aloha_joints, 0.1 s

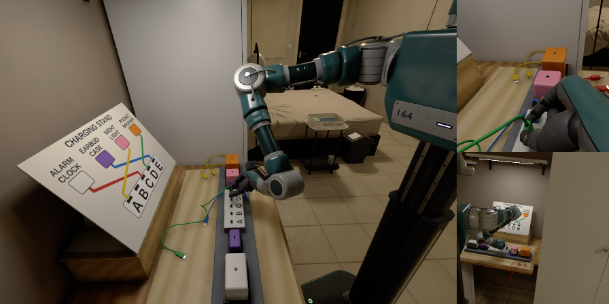R joints 83 29 -134 109 -132 108 41, 466 -241 97, 63 -31 -71, -34 -93 11, 3, tips 14 33 125, 16 58 126, 7 45 63, -10 42 56, -22 42 51. Torso joints 840. Base. Camera 629 282 556, -25 -84 -49, -95 31 -5
[1.447, 0.500, -2.331, 1.909, -2.308, 1.883, 0.708, 0.04, 0.014, 0.033, 0.125, 0.016, 0.058, 0.126, 0.007, 0.045, 0.063, -0.010, 0.042, 0.056, -0.022, 0.042, 0.051, 0.840, 0.000, 0.000, 0.000]

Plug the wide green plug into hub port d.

[1.439, 0.493, -2.331, 1.897, -2.311, 1.878, 0.708, 0.00, 0.017, 0.054, 0.118, 0.019, 0.039, 0.119, 0.007, 0.045, 0.063, -0.011, 0.042, 0.057, -0.021, 0.041, 0.052, 0.840, 0.000, 0.000, 0.000]
